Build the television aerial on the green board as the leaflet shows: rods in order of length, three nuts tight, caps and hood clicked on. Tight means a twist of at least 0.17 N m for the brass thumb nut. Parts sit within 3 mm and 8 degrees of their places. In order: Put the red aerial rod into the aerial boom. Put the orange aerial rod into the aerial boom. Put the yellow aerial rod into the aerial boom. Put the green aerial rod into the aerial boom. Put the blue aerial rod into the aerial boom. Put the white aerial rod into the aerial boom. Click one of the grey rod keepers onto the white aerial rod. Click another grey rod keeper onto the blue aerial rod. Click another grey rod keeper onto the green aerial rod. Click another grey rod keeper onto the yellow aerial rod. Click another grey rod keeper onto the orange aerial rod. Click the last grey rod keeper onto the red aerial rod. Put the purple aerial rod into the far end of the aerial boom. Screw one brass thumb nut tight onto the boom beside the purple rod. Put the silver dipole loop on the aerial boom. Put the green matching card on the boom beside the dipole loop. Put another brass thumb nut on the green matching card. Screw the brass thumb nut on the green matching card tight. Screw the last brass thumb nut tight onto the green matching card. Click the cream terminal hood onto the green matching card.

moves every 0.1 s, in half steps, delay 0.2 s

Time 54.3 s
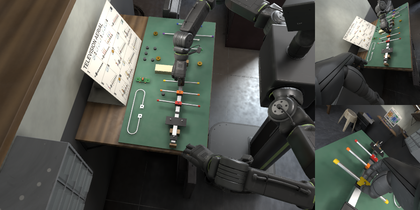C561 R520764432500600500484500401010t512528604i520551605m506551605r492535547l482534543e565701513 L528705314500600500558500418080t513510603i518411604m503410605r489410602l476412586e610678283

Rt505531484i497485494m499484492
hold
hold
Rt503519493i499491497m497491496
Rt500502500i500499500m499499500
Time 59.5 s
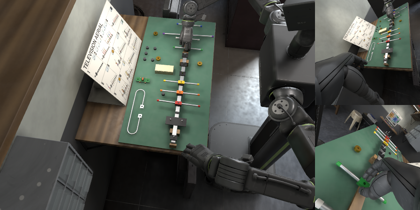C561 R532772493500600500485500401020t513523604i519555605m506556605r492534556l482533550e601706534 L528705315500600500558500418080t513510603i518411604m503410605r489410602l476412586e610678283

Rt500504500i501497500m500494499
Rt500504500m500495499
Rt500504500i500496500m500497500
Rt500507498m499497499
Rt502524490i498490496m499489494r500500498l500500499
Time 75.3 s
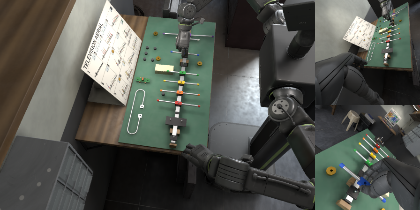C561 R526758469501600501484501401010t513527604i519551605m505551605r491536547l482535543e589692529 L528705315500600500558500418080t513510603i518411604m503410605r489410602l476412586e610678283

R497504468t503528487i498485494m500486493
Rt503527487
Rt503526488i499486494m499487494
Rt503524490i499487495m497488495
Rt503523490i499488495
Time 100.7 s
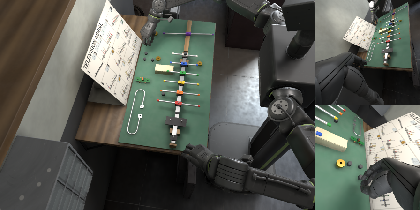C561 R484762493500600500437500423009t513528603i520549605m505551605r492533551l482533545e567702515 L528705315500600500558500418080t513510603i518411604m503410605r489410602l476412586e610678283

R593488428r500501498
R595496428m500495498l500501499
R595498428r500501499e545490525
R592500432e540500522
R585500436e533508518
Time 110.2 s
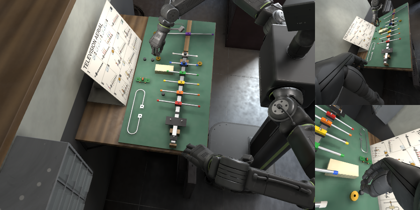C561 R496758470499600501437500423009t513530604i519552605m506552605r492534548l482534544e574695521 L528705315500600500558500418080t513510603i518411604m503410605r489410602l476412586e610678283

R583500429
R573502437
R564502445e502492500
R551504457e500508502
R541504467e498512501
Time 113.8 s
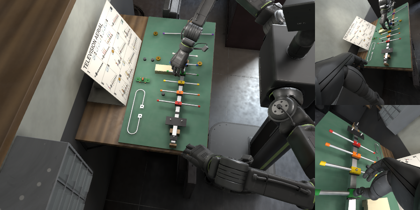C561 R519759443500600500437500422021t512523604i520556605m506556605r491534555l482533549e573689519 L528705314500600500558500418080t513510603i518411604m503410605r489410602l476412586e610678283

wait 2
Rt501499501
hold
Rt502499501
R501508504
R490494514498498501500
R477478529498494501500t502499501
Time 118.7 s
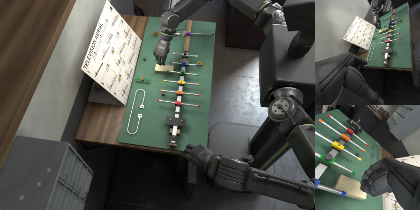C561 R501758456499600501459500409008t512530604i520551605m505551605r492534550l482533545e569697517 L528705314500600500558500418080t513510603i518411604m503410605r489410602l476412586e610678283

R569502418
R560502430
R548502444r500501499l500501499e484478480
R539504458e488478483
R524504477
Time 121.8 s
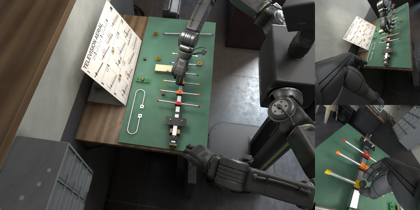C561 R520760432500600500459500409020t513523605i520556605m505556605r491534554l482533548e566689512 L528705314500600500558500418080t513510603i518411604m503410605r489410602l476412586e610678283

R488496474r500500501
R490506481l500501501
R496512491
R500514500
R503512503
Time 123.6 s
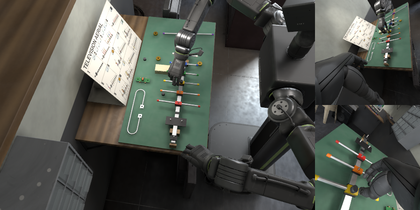C561 R515757430501600500458500409021t513522605i520556605m506556605r491534556l482533550e563689509 L527705314500600500558500418080t513510603i518411604m503410605r489410602l476412586e610678283

R424498595500514500500
R422498594500514500500
R422500594500514500500
R424500595500514502500
R424504593501514502500e484520488
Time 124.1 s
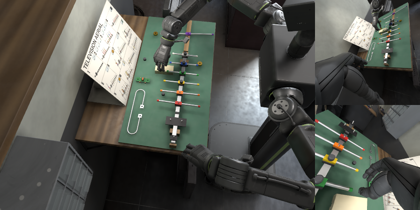C561 R498756450501600500449500414021t513522605i520556605m506556605r491534556l482533550e566694514 L528705314500600500558500418080t513510603i518411604m503410605r489410602l476412586e610678283

R427508590501514502500
R431514582502514500500
R442522570501512502500
R454530557501510502500
R468536540
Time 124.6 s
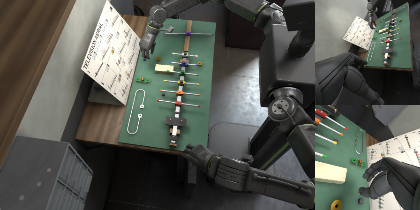C561 R481758470501600499441500420021t513522605i520556605m506556605r491534556l482533550e563700511 L528705315500600500558500418080t513510603i518411604m503410605r489410602l476412586e610678283

R482536524502506500500
R493526511
hold
hold
R502500500
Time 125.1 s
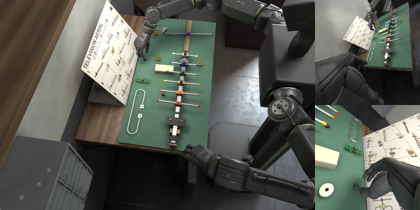C561 R475765477501600500437500422021t513522605i520556605m506556605r491534556l482533550e560706507 L528705315500600500558500418080t513510603i518411604m503410605r489410602l476412586e610678283

hold
R502502500
R502512500
R504526501
R504534501
R502536500500500502500
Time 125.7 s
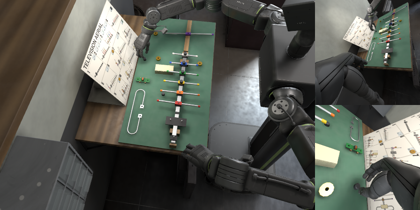C561 R475767477500600500437501422021t513522605i520556605m506556605r491534556l482533550e559707507 L528705314500600500558500418080t513510603i518411604m503410605r489410602l476412586e610678283

R502532500
R502524500
hold
hold
hold
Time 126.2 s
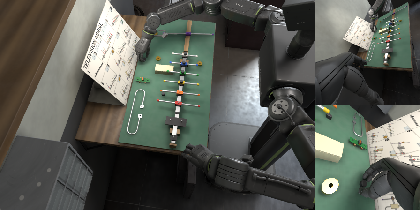C561 R475774477500600500437500422021t513522605i520556605m506556605r491534556l482533550e559711506 L528705314500600500558500418080t513510603i518411604m503410605r489410602l476412586e610678283

Rt500504499i500498500m500498500
Rt500507499i500496500m500496500
Rm500496500
Rt500504500i500496500m500496500
Rt500501500i500499500m499500500
Rt501505498i500498499m499498499r500500499l500500499
Rt501511496i499496498m500496498r500500497l500500498
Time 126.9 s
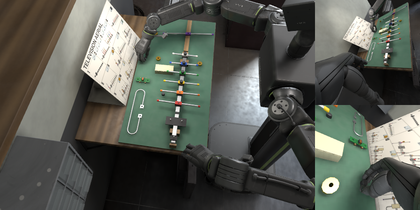C561 R475774477500600500437500422012t513527604i520552605m506552605r491534556l482533550e559712506 L528705314500600500558500418080t513510603i518411604m503410605r489410602l476412586e610678283

Rt501509497m500496498l501500498
R504496501t500506499i499496499l501500498
R504472499m500497499r500500498l501501498e501482504
R508446492t500506498r500500498e505464512
R523428471t501508498i500495499m500496499r500500498l500500498e513448522
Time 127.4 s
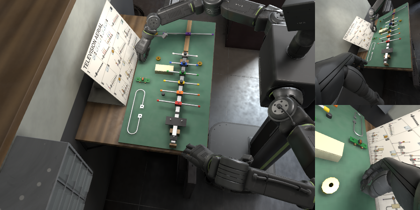C561 R475774477500600500437500422010t513529604i520552605m505551604r491534553l482533548e559712506 L528705314500600500558500418080t513510603i518411604m503410605r489410602l476412586e610678283

R541426448t501509497r500500498l500500498e524444528
R558440428t501510497i499494498m500495498r500500498e523444526
R568460413t501511496i498493498m500495498r500501498l500500498e520450519
R572478406r500501498l500501498e512456509
R573490402i499494498e504458499
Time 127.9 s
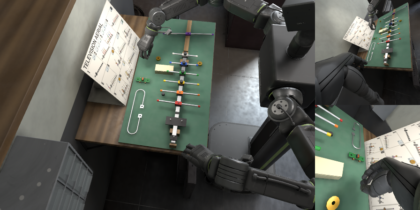C561 R481760469499600501437500423009t513529604i520551605m505551605r491534550l482534545e563700511 L528705314500600500558500418080t513510603i518411604m503410605r489410602l476412586e610678283

R573496400e496458489
R575498401r500501499e492458482
R575498401e488456474
R574500405e482456465
R571500408e479456458
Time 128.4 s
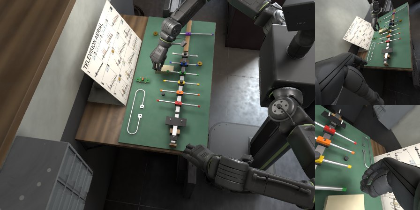C561 R497758447499600501437500423008t513530604i520551605m505551604r492535548l482535543e564690511 L528705314500600500558500418080t513510603i518411604m503410605r489410602l476412586e610678283

R566500415e478464456
R559500424e479476460
R551502434e479490466
R541504448e482500473
R532504460
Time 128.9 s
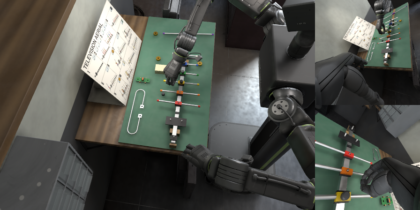C561 R512758426499600501437500422008t513530604i520551605m505551604r492535548l482535543e560680502 L528705314500600500558500418080t513510603i518411604m503410605r489410602l476412586e610678283

R520504478
hold
R504500499498500500500
hold
hold
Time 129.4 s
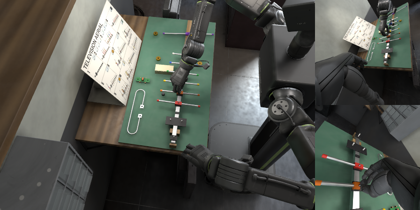C561 R518759418500600500437500422008t513530604i520551605m505551604r492535548l482535543e557681498 L528705314500600500558500418080t513510603i518411604m503410605r489410602l476412586e610678283

hold
hold
R503498503
hold
hold
R503500503
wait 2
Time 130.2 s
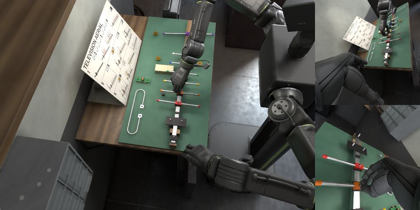C561 R518759418500600500437500422008t513530604i520551605m505551604r492535548l482535543e558681499 L528705314500600500558500418080t513510603i518411604m503410605r489410602l476412586e610678283

R501504502
R501508502
R501512502
R502512500
R502510500
R504506501t501508498i499494498m500496499r500501499
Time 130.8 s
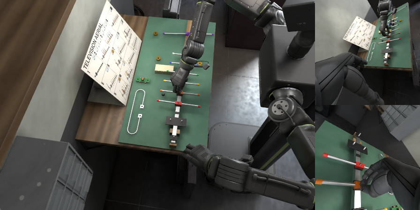C561 R518760418500600500437500422008t513530604i520551605m505551604r492535548l482535543e557682499 L528705314500600500558500418080t513510603i518411604m503410605r489410602l476412586e610678283

R503504503t500503499i500498499m500499499r500500499
Rt500500499i500501500m500501500r500499500
Rt500499500i500502500m500502500r500500501
Rt500499500i500502500m500502500
Rt500498500i500503500m500503500
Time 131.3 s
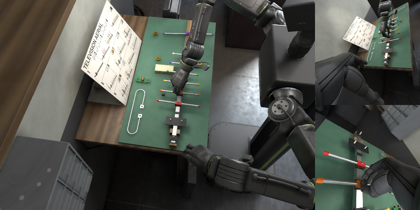C561 R518762418500600500437500422010t513528604i520552605m505551604r492535547l482535543e557683499 L528705314500600500558500418080t513510603i518411604m503410605r489410602l476412586e610678283

Rt500498500
Rt500498500r500499500l500500501
R502498500t500497500m500501500r500500502l500500502
R502490500m500501500r500499505l500499502
R502484500r500500504l501498505
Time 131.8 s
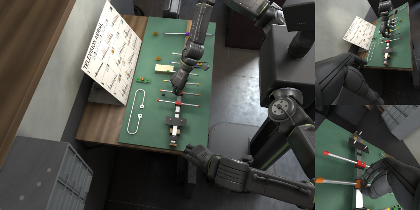C561 R518762418500600500437500422017t512526604i520555605m505555605r492535548l482535543e557683499 L528705314500600500558500418080t513510603i518411604m503410605r489410602l476412586e610678283

R499478498t500499501
R494478492t500499501m500501501r500500502l500500503
R486486482l500500502
R481496477
R486506482r500500501
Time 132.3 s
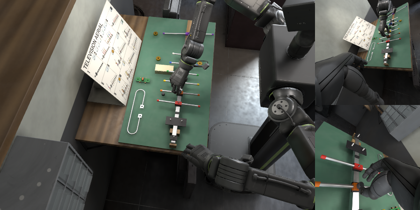C561 R517758417500600500437500422020t512523605i520555605m505556605r492535553l482533549e557681498 L528705314500600500558500418080t513510603i518411604m503410605r489410602l476412586e610678283

R494512492e490502483
R500514500r500499501e494504492
R503514503e495506495
Re496510499
Rt501500500
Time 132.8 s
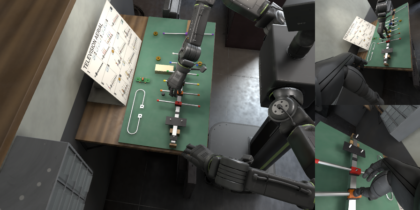C561 R515759414500600500437500422021t512522605i520555605m505556606r492534555l482533550e555681494 L528705314500600500558500418080t513510603i518411604m503410605r489410602l476412586e610678283

hold
R501512504500500500500
R501512504t502500500
hold
hold
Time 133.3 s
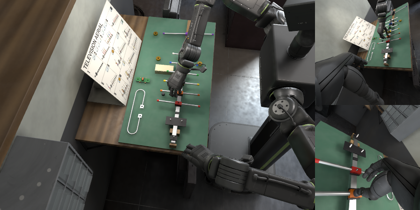C561 R515759414500600500437500422021t512522604i520555605m505556606r492534555l482533550e554681493 L528705314500600500558500418080t513510603i518411604m503410605r489410602l476412586e610678283

R496494507500494502500t502496501i500504500m500503500
R489478510500486500500t502495501
R475474517500476502500
R464480522500466502500t499499500
R459490525498462501500
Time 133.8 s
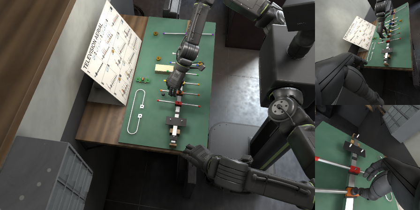C561 R513758415501600501441501419027t514519605i520559605m506559606r492534555l482533550e555680493 L527705314500600500558500418080t513510603i518411604m503410605r489410602l476412586e610678283

R457498527498458500500
R457504527498458500500
R457510527500458500500
R466518521500464502500
R478524515500472502500
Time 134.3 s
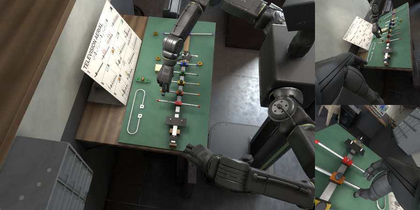C561 R503756420501600500469501405028t513519605i520559605m505559606r492534555l482533550e554691498 L528705315500600500558500418080t513510603i518411604m503410605r489410602l476412586e610678283

R489520510500484502500
hold
hold
hold
R502518500
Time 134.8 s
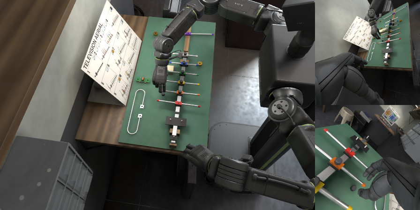C561 R499760423500600500484500401028t513519605i520559605m505559606r492534555l482533550e552701496 L528705314500600500558500418080t513510603i518411604m503410605r489410602l476412586e610678283

R502540500e494520492
R501556502e494526490
R501560502e496530491
R501550502e498530493
R504536501e498520493
R504520501
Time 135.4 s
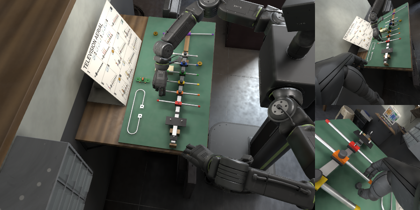C561 R498769423500600500484500401028t513519605i520559605m505559606r492534555l482533550e552705495 L528705314500600500558500418080t513510603i518411604m503410605r489410602l476412586e610678283

hold
hold
Rt500503500i499498500m500496500
Rt500509500i499492500m500494500
Rt500505500i500490500m500494500
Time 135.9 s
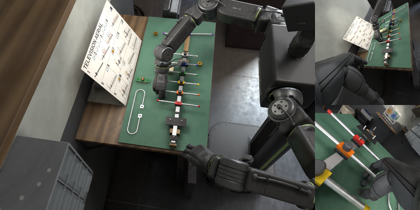C561 R498774423500600500484500401028t513519605i520559605m506559606r492534555l482533550e551707494 L528705314500600500558500418080t513510603i518411604m503410605r489410602l476412586e610678283

Rt500505500i500495500m500494500
Rt500504500i500496500m500495500
Rt500504500
Rt500504499i500497500m500497499
Rt501509497i499495498m499495497r500500498l500500498
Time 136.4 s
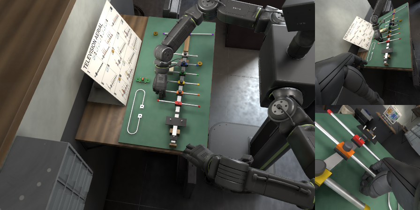C561 R498774423500600500484500401012t513526605i520551605m506551606r492534555l482533550e551707494 L528705314500600500558500418080t513510603i518411604m503410605r489410602l476412586e610678283

Rt501512495i499494497m499494496l501500498
Ri499494498m500495497r500500497
R501496502t501513496i499493498m500494498l501500498
R491496504r500500498
R480496506r500500498l500500498
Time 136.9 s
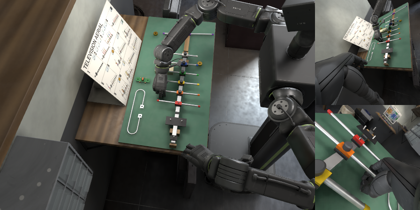C561 R498774423500600500484500401008t513528604i520549605m505549604r492534553l483533548e551707494 L528705314500600500558500418080t513510603i518411604m503410605r489410602l476412586e610678283

R470498507r500500498l500500498
R463500508
R463498508t500512496r500500498l500501498
R470496507
R483472504
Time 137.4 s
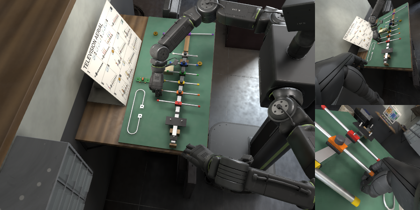C561 R493774424500600500484500401008t513528604i520549605m505549605r492534550l482533545e550709491 L528705314500600500558500418080t513510603i518411604m503410605r489410602l476412586e610678283

R496446499m500493497r500501499l500501499
R517422488e503448513
R539416474e503438513
R562430457
R577452446t501512496r499501499
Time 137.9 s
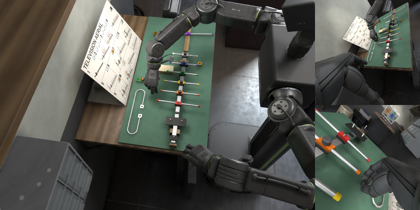C561 R490766424500600500484500401008t513528604i520549605m505549605r492534548l482534543e549706490 L528705314500600500558500418080t513510603i518411604m503410605r489410602l476412586e610678283

R582476439
R582490441e501468496
R574500448e498470489
R564506456e497478487
R549514466e495486485
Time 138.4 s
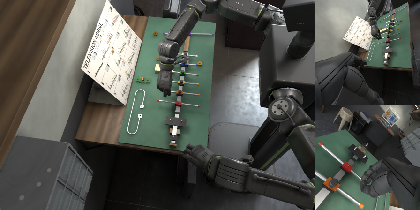C561 R505756412499600501484500401008t513528604i520549605m505549605r491535547l482535543e551695492 L528705314500600500558500418080t513510603i518411604m503410605r489410602l476412586e610678283

R537516476
R522512487
hold
hold
hold
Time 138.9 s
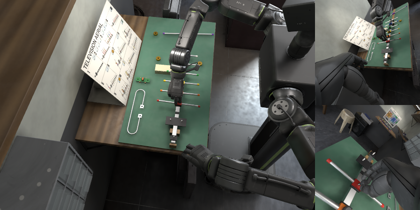C561 R515758404500600500484500401008t513528604i520549605m505549605r491535547l482535543e550691489 L528705314500600500558500418080t513510603i518411604m503410605r489410602l476412586e610678283

R504504501
R504508501
R504512501i498492497r500501500l500501500
R504512501
R504510501
R503506503t501509497i499494498m500495498
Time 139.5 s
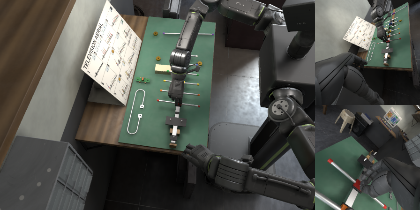C561 R516760404500600500484500401008t513528604i520549605m505549605r491535547l482535543e550692489 L528705314500600500558500418080t513510603i518411604m503410605r489410602l476412586e610678283

R501504502t500503499i500498499m500498499
Rt500499500i500501500m500501500
Ri500502500m500502500
Rt500499500i500502500m500502500
Rt500498500i500503500m500503500
